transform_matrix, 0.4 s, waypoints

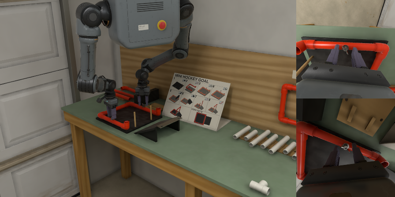R 440 -190 66, 0 0 -100, -61 -79 0, 41. L 360 73 68, 0 -1 -100, 99 16 0, 41. Base. Camera -1390 665 873, 84 -41 -36, -45 -89 -4
right matrix: 0.791 -0.612 0.004 0.440 -0.612 -0.791 -0.003 -0.190 0.005 -0.001 -1.000 0.066; gripper: 0.041
left matrix: -0.162 0.987 0.003 0.360 0.987 0.162 -0.005 0.073 -0.006 0.002 -1.000 0.068; gripper: 0.041
base: 0.000 0.000 0.000

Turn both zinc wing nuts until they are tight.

right matrix: 0.997 0.075 0.005 0.441 0.075 -0.997 0.000 -0.190 0.005 0.000 -1.000 0.066; gripper: 0.001
left matrix: -0.778 0.628 0.003 0.360 0.628 0.778 -0.005 0.073 -0.005 -0.002 -1.000 0.068; gripper: 0.001
